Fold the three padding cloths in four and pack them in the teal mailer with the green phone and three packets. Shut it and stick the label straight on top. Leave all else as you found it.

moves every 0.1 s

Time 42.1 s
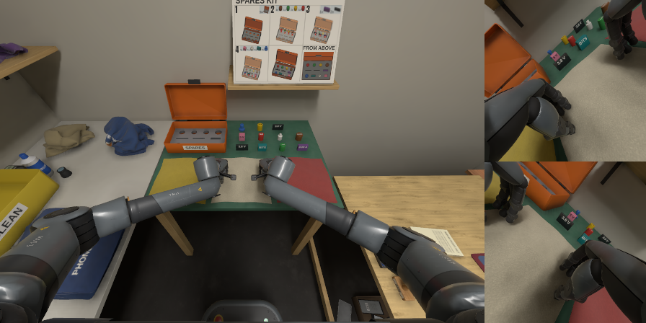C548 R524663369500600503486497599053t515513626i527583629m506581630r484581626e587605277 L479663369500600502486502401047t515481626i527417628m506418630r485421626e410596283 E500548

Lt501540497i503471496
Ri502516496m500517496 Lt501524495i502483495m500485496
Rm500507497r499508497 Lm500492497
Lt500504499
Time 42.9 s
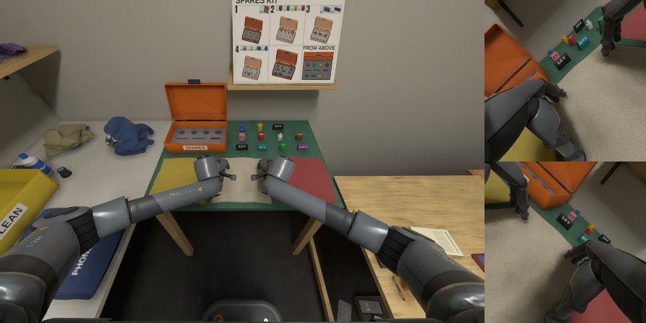C548 R524663369500600503486497599096t517488622i529607623m506607624r482607621e587605277 L479663369500600502486502401096t517513622i529393623m506393624r482393621e410596283 E500548

hold
hold
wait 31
R500502500 L500502500
R500505500 L500504500
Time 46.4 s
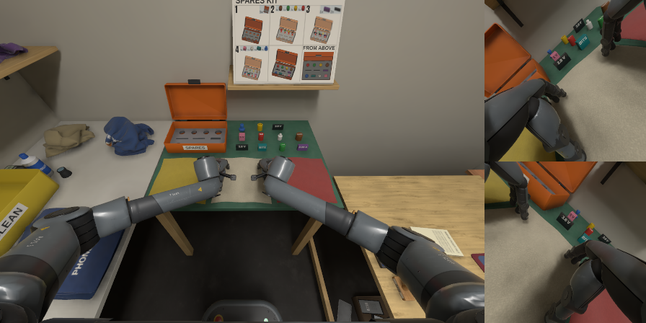C548 R524664369500600503486497599096t517487622i529607623m506607624r482607621e587605277 L479664369500600502486502401096t517513621i529394623m506393624r482393621e410596283 E500548

R500507500 L500505500
R501507500 L500506500
R501506500 L501506499
R500505499 L501505499
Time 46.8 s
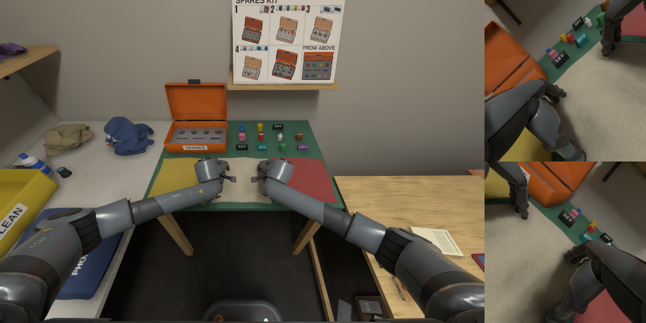C548 R524666369500600503486497599096t517488622i529607623m506607624r482607621e586606276 L479666369500600502486502401096t517513621i529394623m506393624r482393621e411597283 E500548

R500503499
R500501500
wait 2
Rt499504501i500496501m500496500r500495500 Lt500497501i500503501m500503500r500503500
Rt499502501i500498501m500498500r500498500 Lt500498501i500502501m500502501r500502500
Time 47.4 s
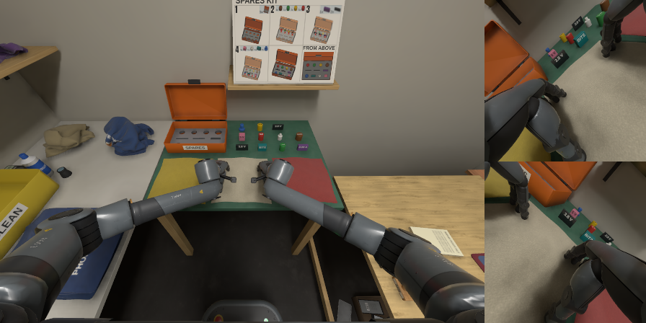C548 R524667369500600503486497599096t517488622i529604624m506605624r482605621e586606276 L479666369500600502486502401096t517512622i529395624m506394624r482395621e411597283 E500548

Rm500499500r500499500
Rt500501500 Lt500498500m500501500
R500501500
Lt500498500m500501500
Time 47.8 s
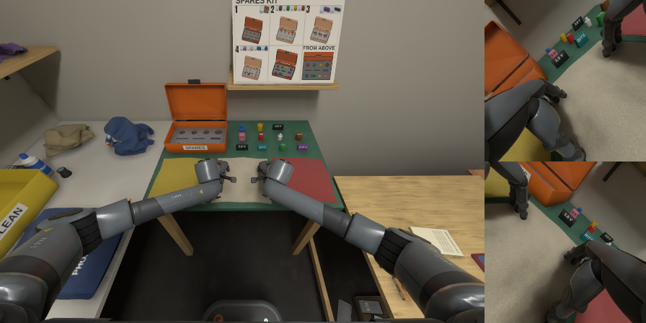C548 R524667369500600503486497599096t517489622i529605624m506605625r482605621e586606276 L479666369500600502486502401096t517511622i529396624m506395624r482395621e411597283 E500548

Lt500498500m500501500
Rt500502500 Lt500497501
Rt501502500 Lt500497501
Rt501503501 Lt500496501
Rt501504501 Lt500497500
Lm500499500
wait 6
Lt501498501
hold
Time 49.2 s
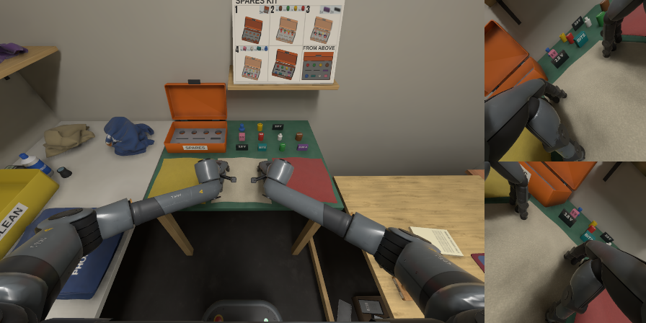C548 R524667369500600502486498599096t517491622i529605624m506605625r482605621e586606276 L479666369500600502486502401096t517508622i529396624m506395624r482395621e411597283 E500548

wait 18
Rt501502500
hold
hold
hold
hold
hold
Rt501502501
hold
hold
hold
hold
hold
Rt500505501i500497501m500497500r500497500 Lt501496501i500502500m500504500r500503500
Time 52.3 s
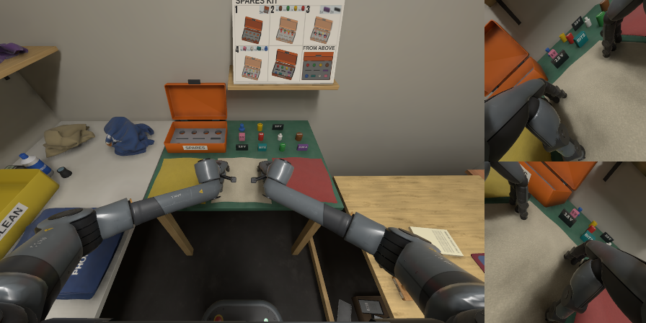C548 R524667369500600502486498599096t518492622i529605624m506605625r482605621e586606276 L479666369500600502486502401096t517508622i529397624m506395624r482395621e411597283 E500548

Rt500504501i500498501m500498500r500498500 Li500501500m500502500r500501500
Rm500499500 Lr500501500
Lt500497501
hold
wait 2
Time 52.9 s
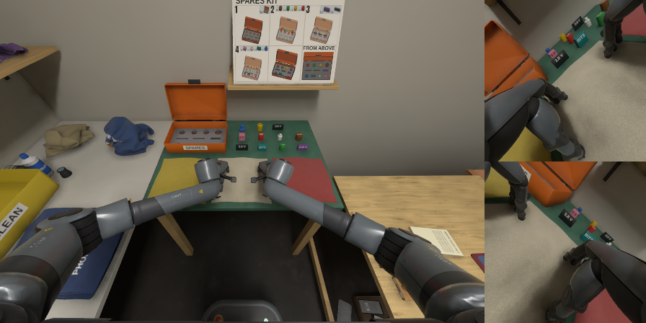C548 R524667369500600502486498599093t517493623i529601625m506603625r482603621e586606277 L479666369500600502486502401091t517507623i528401626m506397624r482397621e411597283 E500548

hold
Lt500498500
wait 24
Rt500502500
hold
hold
Rt500503501
Rt500502500
hold
hold
hold
hold
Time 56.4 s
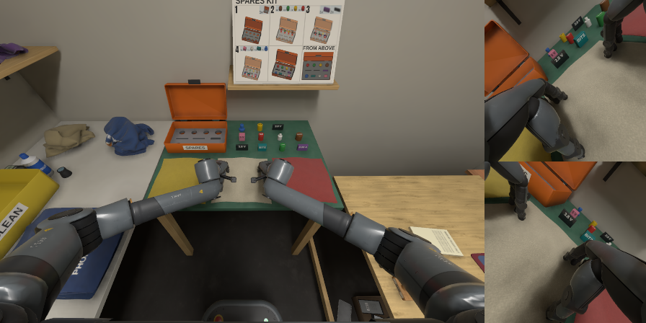C548 R524667369500600502486498599093t517493622i529601625m506603625r482603621e586606276 L479666369500600502486502401091t517506623i528401626m506397624r482397621e411597283 E500548

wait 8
Rt500505502i500499500m500497500r500497500 Lt500496501i500498499m500502500r500502500
Rt500506502m500498500r500498500 Li500497499
hold
Ri500504498 Lt500497501
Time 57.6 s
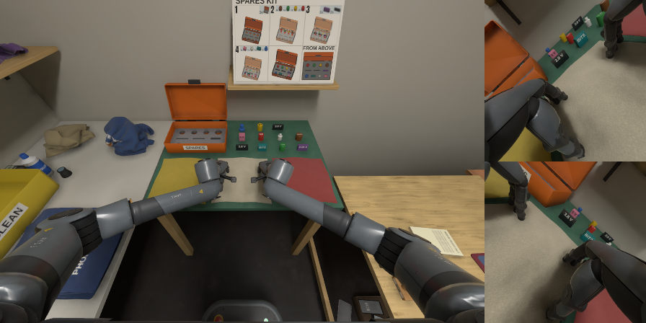C548 R524667369500600502486498599089t517494623i528597626m506601625r483601621e586606277 L479666369500600502486502401089t517506623i528402626m506398624r483399621e411597283 E500548

Rt499505501i500502498m500498500r500498500 Lt500496502i500499499m500502500r500502500
Ri500502498 Li500500499
Rt499505502i500504499m500499500 Li500497499
Rt500503501i500502498m500498500r500498500 Lt500498500i500498498m500503500r500503500
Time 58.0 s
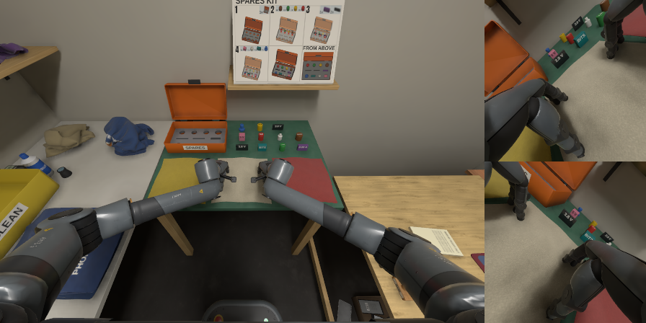C548 R524667369500600502486498599086t517495624i528596627m506600624r483599621e586606277 L479666369500600502486502401086t517505624i528404627m506400624r483400621e411597283 E500548

Rt500502500i500502498m500498500 Lt500499499i500498498
Rt500501499
Rt500504500i500501500m500498500r500499500
Rt500501500i500501500m500499500 Lt500499500i500497499
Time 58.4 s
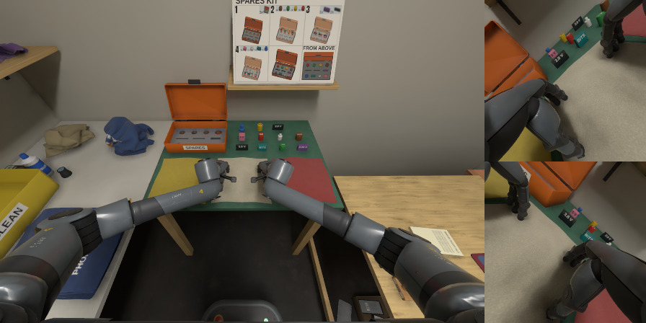C548 R524667369500600502486498599087t517494623i528598625m506598624r483598621e586606277 L479666369500600502486502401086t517506623i528403625m506403624r483403621e411597283 E500548

Rt500503501i500499500m500499500r500498500 Lt500497501i500501500m500501500r500502500
Rt500505501i500499500r500498500 Lt500495501
Rt500510501i500497500m500498500 Lt500490502i500505501m500502501
Rt500515502i500495501m500496500 Lt500486501i500506501m500503500
Rt500517501i500493501m500496500r500498500 Lt500485502i500506501m500503500r500502500
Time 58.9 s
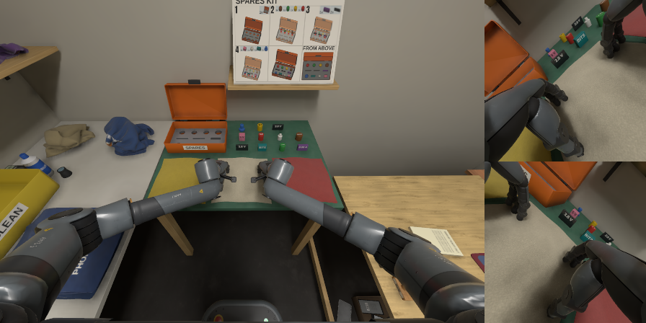C548 R524667369500600502486498599081t516498624i528595625m506595624r483596621e586606277 L479666369500600502486502401081t517502624i528406625m506405625r483405621e411597283 E500548

Rt501519501i500492501m500495500 Lt501481501i500508501m500504500
Rr500498500 Lt501481500i500508500m500505500
Rt501496499i500503499m500501500 Lt501485500i500505500
Rt501492499 Lt500507499i501493499m500498500
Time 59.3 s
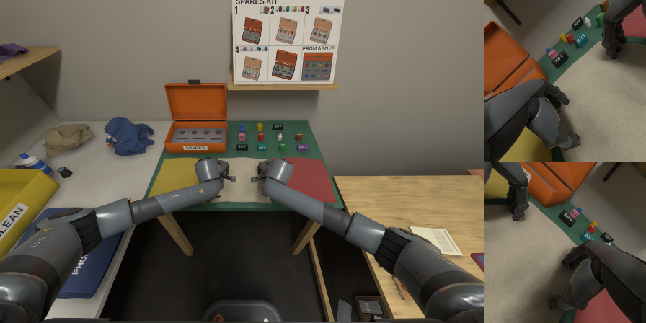C548 R524666369500600502486498599066t516507624i527588626m506591624r483594621e586606277 L479666369500600502486502401061t517490625i527415626m506410625r483406621e411597284 E500548

Rt500495499i500503499m500501500r500498500 Lt500509499i501493499m500499500r500502500
Rm500499500 Lt500510498m500499500
Rt500497499 Lt500508498
Lt500508499
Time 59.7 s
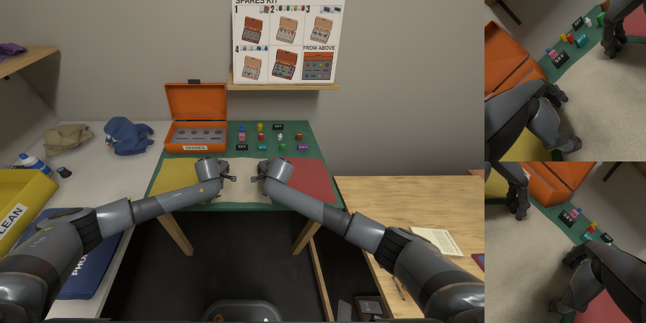C548 R524666369500600502486498599072t517503624i528591625m506592624r483592621e586606277 L479666369500600502486502401072t517497623i528408625m506408625r483408621e411597283 E500548

hold
Rt500497500
hold
R500501499t500494500i500503500m500503500r500503500 L501502499501499500500t500508499i500496500m500496500r500496500
R497497500500503500500t500487499i501509500m500508500r499508500 L503498501501497500500t500512499i501490500m500490500r499490500
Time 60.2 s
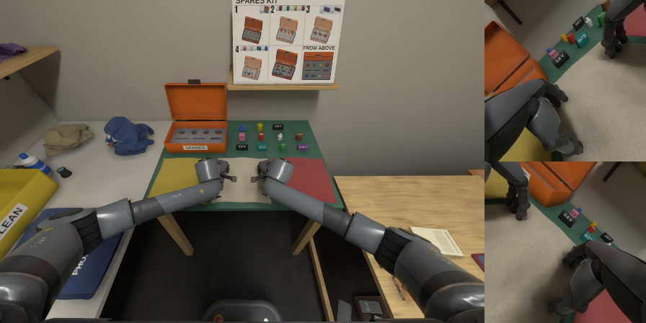C548 R524666369500600502487498599077t517500623i528593625m506593625r483594621e586606276 L479666369500600502487502401081t517503623i528406625m506406625r483406621e411597283 E500548

R495494502500505500500t501484498i501513499m500514500r499512500 L505495501500495500500t500517497i501490500m500485500r499487500
R496494502501504500500t500488498i501511498m500512500r499508500 L503494502t500510497i501493499
Rt500495499r500505500 Lt500502499i501495498r499494500
R500500500500500500500r500504500 L500500500t500497501
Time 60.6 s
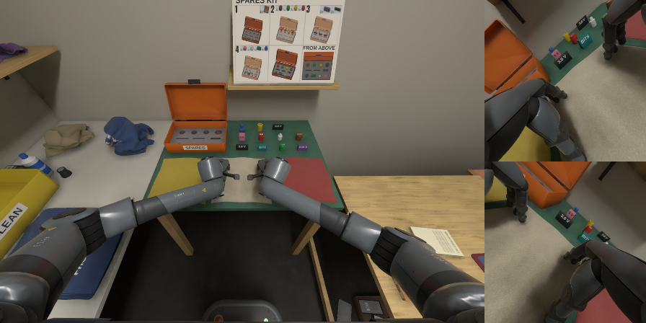C548 R522665369500600503492497600096t517486621i529603625m506606625r482604621e584606277 L480664370500600502491502400096t517516621i529398625m506393625r482393621e413598283 E500548

Rt500501500m500501500
hold
hold
Lt500504498i501490496m500497498
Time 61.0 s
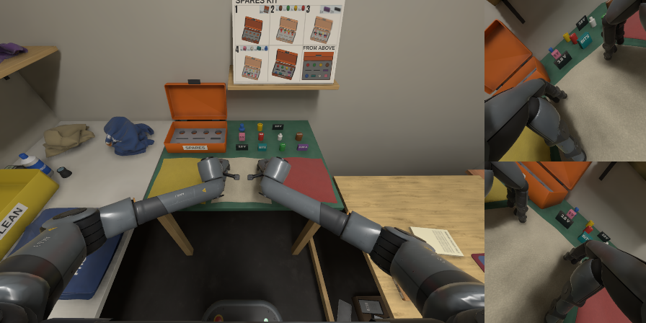C548 R522665370500600502491497600096t517486621i529602625m506607625r482607621e584606277 L480665370500600502491502400096t517513622i529398625m506393625r482393621e413598283 E500548

Lt500512494i502482491m500490494r499494497
Lt500518490i503477486m500482489r499490494
Lt500518488i502480485m500482487r498481487
Lt500513491i502488489m500489491r499486489
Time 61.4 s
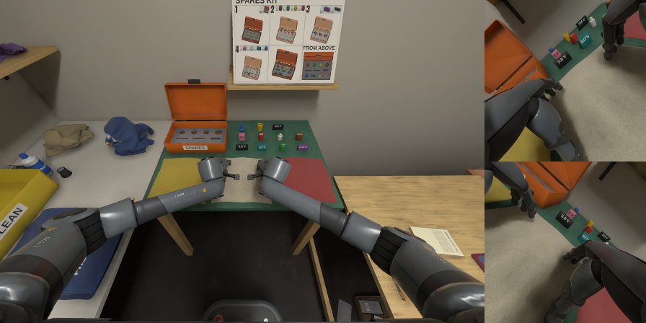C548 R522665370500600503491497600096t517487621i529602625m506607625r482607621e584606277 L480665370500600502491502400096t517532611i531375611m506375613r480378612e413598283 E500548

Lt500507494i501494493m500492493
Lt500503497r499493494
hold
hold
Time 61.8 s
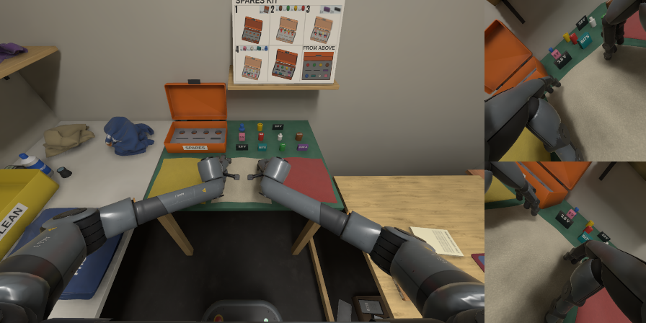C548 R522665370500600503491497600096t517487621i529602625m506607625r482607621e584606277 L480665370500600502491502400096t517537607i532371606m506369608r480370604e413598283 E500548

Rt500496499i501510496m500503499r500501500 Lr500499499
Rt500488494i502518491m500510494r499506497
Rt500481489i502521488m500518489r499510494
Rt500481486i502519486m500518486r498519487
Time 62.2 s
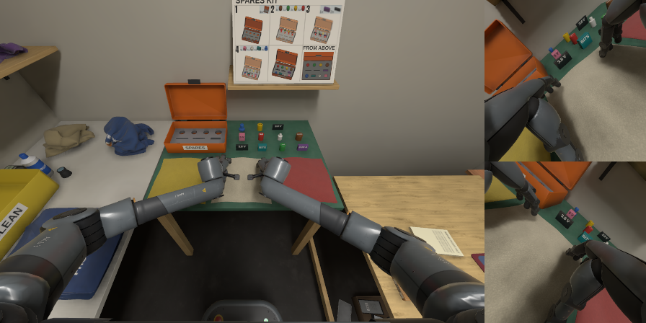C548 R522665370500600503491497600096t517472614i530618618m506620617r481614617e584606277 L480665370500600502491502400096t517537606i532371606m506369608r479369604e413598283 E500548

Rt500487490i502515487m500511491r498514489
Rm500508493
Rr499507494
hold
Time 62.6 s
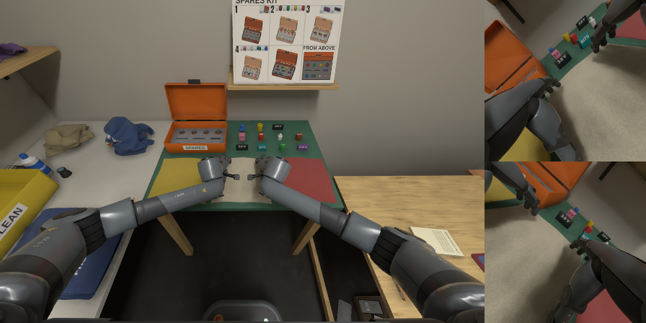C548 R522665370500600503491497600096t517463607i532630607m506630608r480629606e584606277 L480665370500600502491502400096t517537606i532371606m506369608r479369604e413598283 E500548

R500501500 L500501500
R500505500r500501499 L500505500
R500509500499500500500 L500509500499500500500
R500511500 L501511500
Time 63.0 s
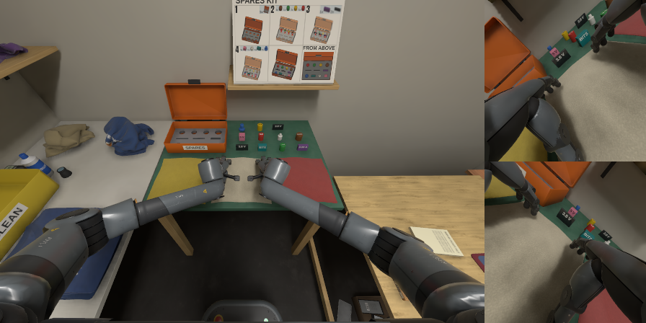C548 R522667370500600502491498600096t517464607i532630607m506631608r480631604e584607277 L480667370500600502491502400096t517537606i532371606m506369608r479369604e414599283 E500548

R499510500499500500500 L500510500499500500500
R499508500 L500507500
R500504500 L500504500
R501503500 L500503500
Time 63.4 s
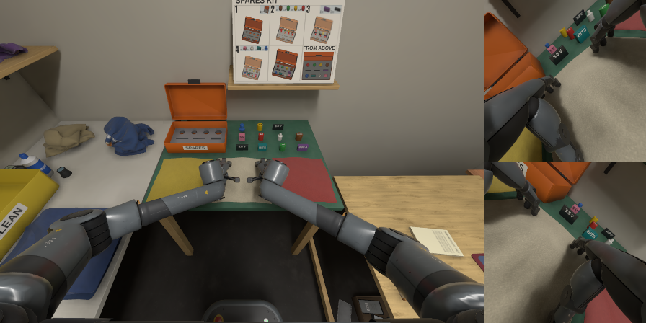C548 R522670370500600501492499600096t517464607i532630607m506631608r480631604e582607277 L480670370500600501491501400096t517537606i532371606m506369608r479369604e415600283 E500548

R500503499 L500503500
hold
R500501500
Rt500499499
Lt501500500
R500500500t500500499i500499501r500498502 Lm500501500r500502502
R500499500t500503502i500497502m500499501 L500499500t500496503i500502502m500502501
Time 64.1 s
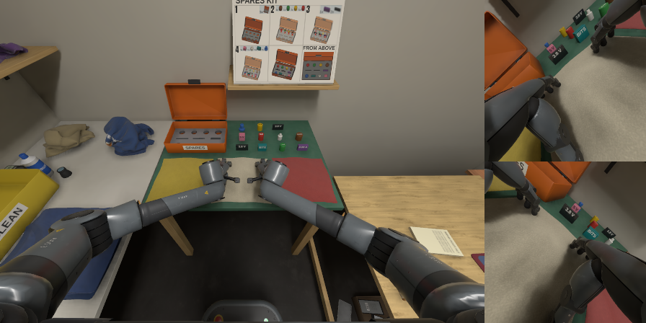C548 R522671370500600501492499600096t517463606i532630607m506631608r480630604e582608277 L480671370500600501491501400096t517537606i532371606m506369608r480370604e415600283 E500548

R500498500t500506505i500495503m500497501r500496504 Lt500492506i500505503m500503501r500504504
Rt499512508i500492504m500495502 L500498500t499485510i500508505m500505503
R500499500t499512507i500493504m500495502r500496504 L500498500t500485510i500508505m500505503r500505504
R500499500t499518510i500490506m500494504 L500499500t500482511i500509506m500507504
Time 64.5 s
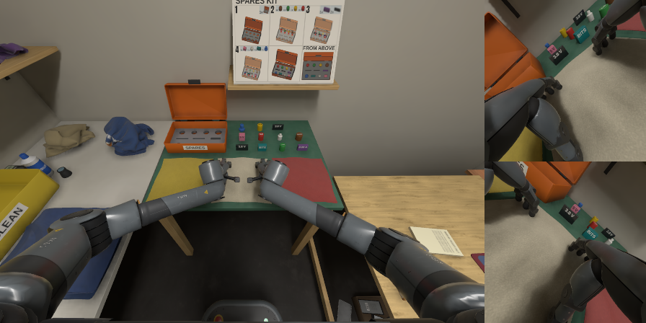C548 R522670370500600501491499600096t516470611i531622611m506626610r480626608e582607277 L480670370500600500491500400096t516529612i531378611m506374610r480374608e415599284 E500548

R501499501t500514508i500493505m500495504r500495503 L500500501t500486507i500507504m500506503r500504503
R501500501t500516508i500492504m500494503 Lt500483508i500507504m500505503
Rt501514507i500494503m500495503 L499502502t501487506i500504502m500503503
Ri500496502 L499502501
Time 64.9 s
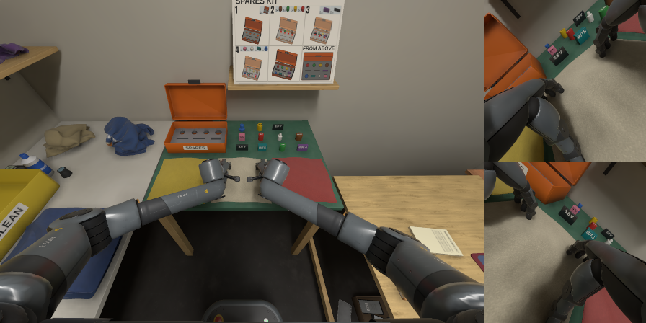C548 R522669370500600500491500600096t515480617i530613617m506619614r480622611e583607278 L480668370500600500491500400096t515520617i530386616m506380614r480378611e415599284 E500548

R501503502t501509504i500499501 Lt501492504
Rt501507503m500499501 Lt501493503i500500501m500501501
Rt502487494i501510496m500504500 Lt501510496i501492498m500497500
R500504502t502486494 Lt502511495
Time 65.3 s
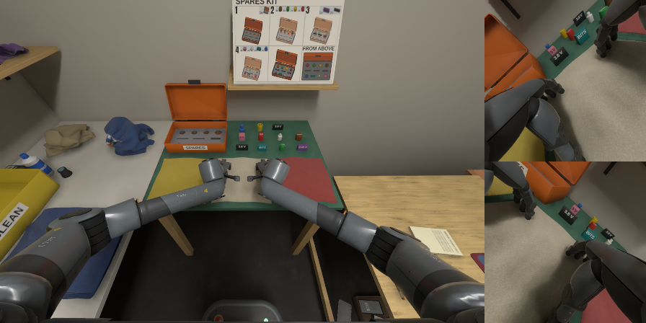C548 R522669370500600500491500600096t516480618i530614617m506619615r480621611e583607278 L480668370500600500491500400096t515521618i530385617m506381616r480378611e415599284 E500548

R500502499500500500500t502486493 L500502500500500500500t502511494
R500499496t501492495i500502499 L500501495499500500500t502509495
R500499494500500500500 L500500493t501503498
R500499492t499497498 L500500492t500499501e495498498
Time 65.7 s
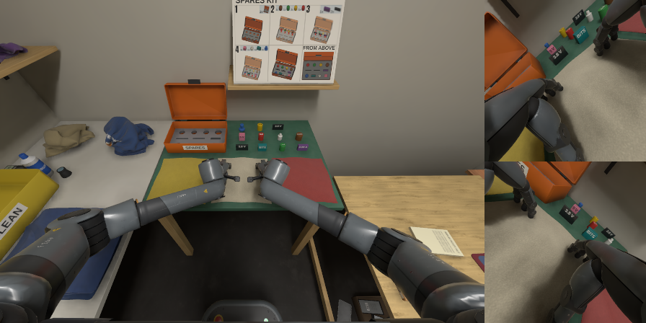C548 R522669368500600499491501600096t518470614i531621614m506622615r480621611e583607277 L480668368500600499491499400096t518530614i531379615m506377615r480378611e414599283 E500548

R500500492t499500500 L500500492t499499501
R500500492 L499500492m500502501
R500500492t499501501 L500500491
R500500491t500501501e506499497 L500501491t499504497
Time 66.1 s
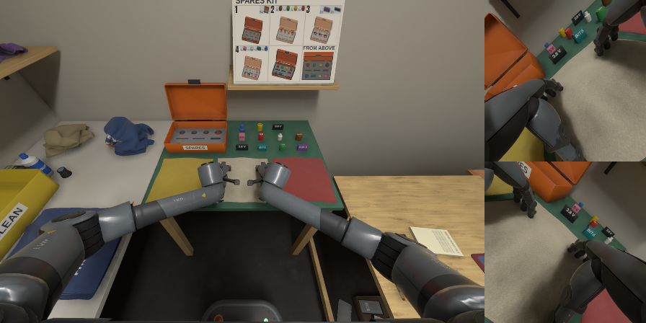C548 R522669364500600499491501600096t517471614i531621614m506622615r480621611e585608274 L480668365500600499491499400096t517524617i531379615m506378616r480378611e412599282 E500548

R500500491 L500501491t499506496
R500500492t500497498 L499501492t499505496m500500499
R500500492t499495497 L500501492t500501500
R500500492 L500500492t500499501m500501500
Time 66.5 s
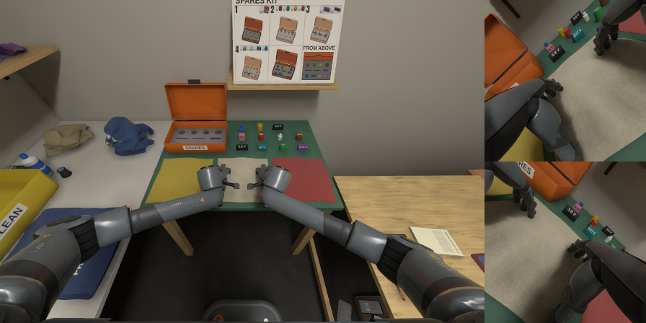C548 R522669361500600499491501600096t517472615i531621614m506622615r480621611e587608272 L480668361500600499491499400096t517530613i531379615m506378615r480378611e410600280 E500548

R500500492t500499499 L500500491
R501500492 L500500491
R500500492 L500500492
R500500492 L500500492
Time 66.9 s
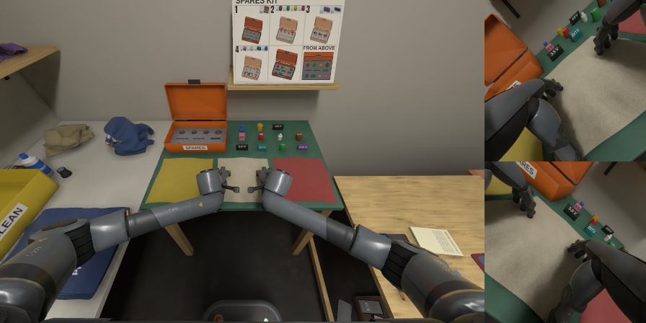C548 R522669357500600500491500600096t517471614i531621614m506622615r480621611e588609270 L480668357500600499491499400096t517529615i531379615m506378615r480378611e408600278 E500548

R500500491 L500501492
R500500492 L500501492
R500500496 L500500495
hold
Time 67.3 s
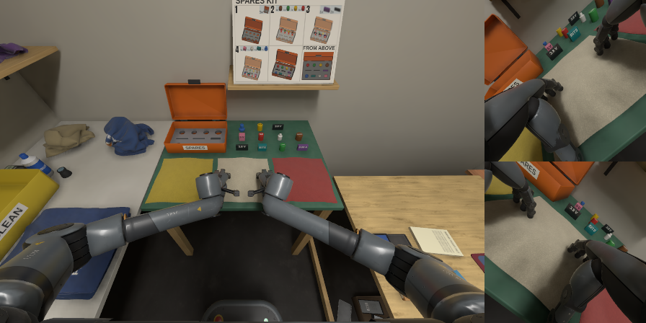C548 R522669354500600499491501600096t517471614i531621614m506622615r480621611e590609268 L480668354500600499491499400096t517529615i531379615m506378615r480378611e407601276 E500548

hold
R500501499 L500501499
R500502498 L500502498m500500501
R500502497 L500503497499500500500
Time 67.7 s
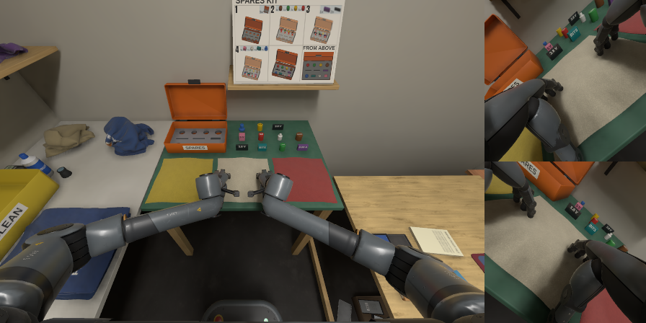C548 R522669354500600499491501600096t517471614i531621614m506622615r480621611e590609268 L480669354500600500491500400096t517529615i531379615m506377615r480378611e407601276 E500548

R500502497499500500500 L500504497
R500502498
Rm500498501
Lm500504502
hold
Rm500496502 L500503498m500505502
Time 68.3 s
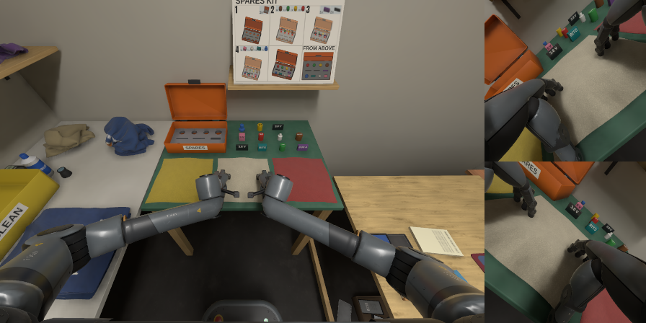C548 R522669353500600499491501600096t517471614i531621614m506624614r480621611e590610268 L480669354500600500491500400096t517529614i531379615m506376614r480378611e407601276 E500548

R500502498 L500503496
R500502495 L500503494m500506502
R500502493m500495502 L500503493
R500502493 L500503492
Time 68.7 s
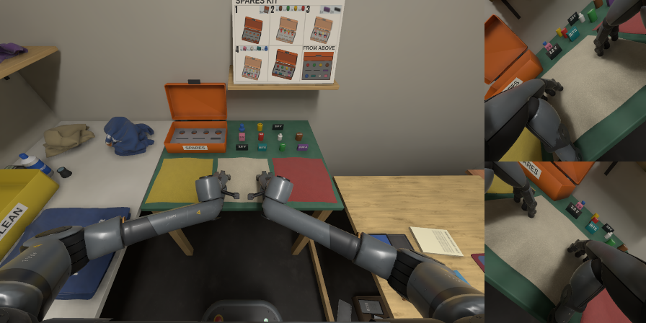C548 R522669352500600499491501600096t517471614i531621614m506624614r480621611e590610266 L480669352500600500491500400096t517529614i531379614m506376614r480378611e406601274 E500548

R501502494m500494502 L499503493m500507503
R501502494m500494502 L499503493
R500502494m500493503 L499503493m500508503
R500502493 L500503492e498498500
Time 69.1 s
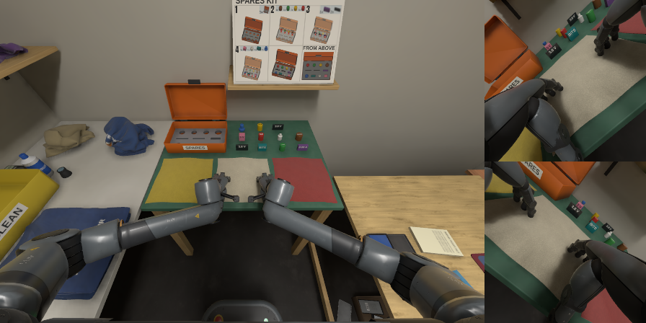C548 R522669349500600500491500600096t517471614i531621614m506623614r480621611e591610265 L480669349500600500491500400096t517529614i531379614m506376615r480378611e405602273 E500548

R500502493 L500503492
R500502494m500493503 L500503493m500508503
R500502496
Lm500508503
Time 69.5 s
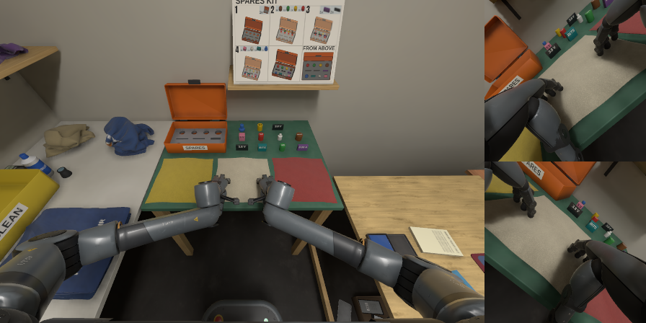C548 R522669347500600500491500600096t517471614i531621614m506622615r480621611e592610263 L480669347500600500491500400096t517529614i531379614m506377615r480378611e404601273 E500548

hold
hold
R501496498500500500500 L496498498499500500500
R503490498501500500500 L493491498501500500500
R504485500503500500500m500499500 L491487499502500500500m500505502
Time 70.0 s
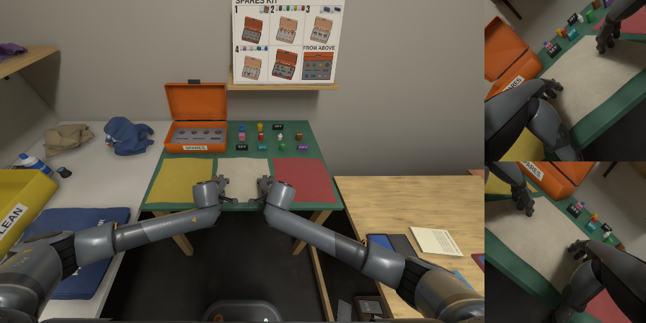C548 R523667346500600501491499600096t517471614i531621614m506617617r480621611e593610262 L479667347500600501491501400096t517529614i531379614m506384617r480378611e403600271 E500548

R503485500503500500500m500504498 L492486499503500500500m500497499
R502491500m500505498 L495491499m500494498
Lm500494498
R500500500 L500500501
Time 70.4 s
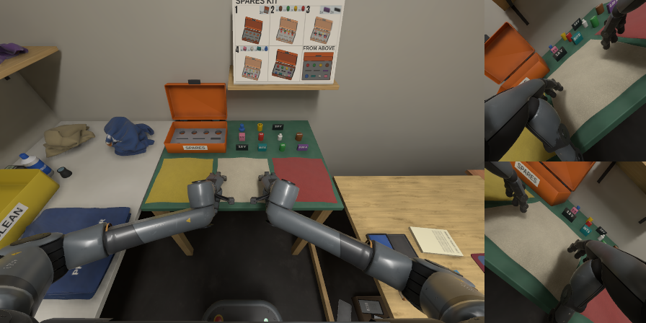C548 R524663347500600503491497600096t517471614i531621614m506621615r480621611e595609262 L477663347500600504491504400096t517529615i531379614m506380616r480378611e400599270 E500548

hold
hold
Lt500499501i500502501
Lt500494503i499507505m500504503r500503502
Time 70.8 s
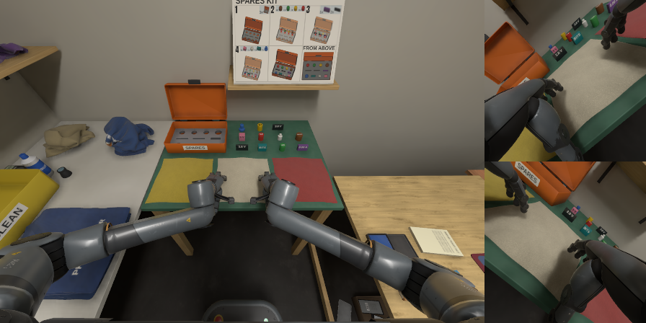C548 R524663347500600503491497600096t517471614i531621614m506621615r480621611e595609262 L477663347500600504491504400096t517527615i531379615m506379616r480378611e400599270 E500548

Lt500490505i499508506m500509506r501507505
Lt500489505i499511507m500513508r501512508
Lt500490504i499510505m500511506r501508506
Lr501508505
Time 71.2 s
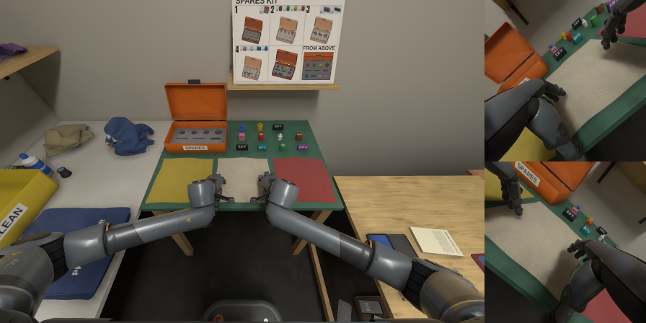C548 R524663347500600503491497600096t517471614i531621614m506621615r480621611e595609262 L477663347500600504491503400096t517514621i529392623m506392624r482388619e400599270 E500548

Lr501505503
hold
hold
Rt500502501i500498501
Rt500506504i499494505m500497503r500498502
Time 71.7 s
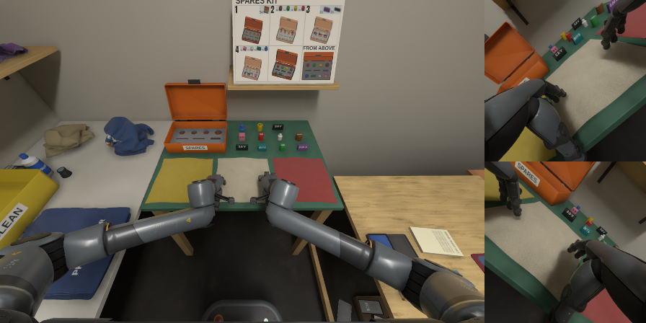C548 R524663347500600503491497600096t517472614i531620614m506621615r481621611e595609262 L477663347500600504491503400096t517513622i529394623m506393624r482393621e400599270 E500548

Rt500511506i499490507m500491506r501494505
Rt500513506i498486508m500488508r501493506
Rt500510504i499491505m500489506r501489507
Ri499494503
